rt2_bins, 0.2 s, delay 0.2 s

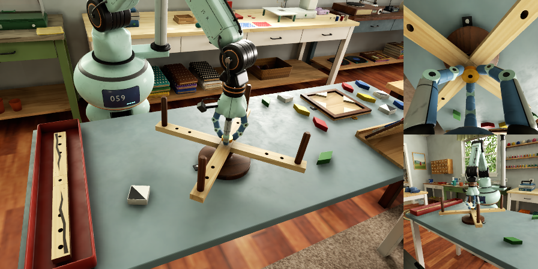R 510 244 879, 0 0 -100, -82 57 0, 28, tips 0 -23 145, 19 10 146, -20 11 146. Base. Camera 1099 -121 1371, -74 35 -58, 39 92 6

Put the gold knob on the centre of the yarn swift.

0 128 128 128 129 128 45 230 128 128 128 128 128 128 128 128 128 128 128 128
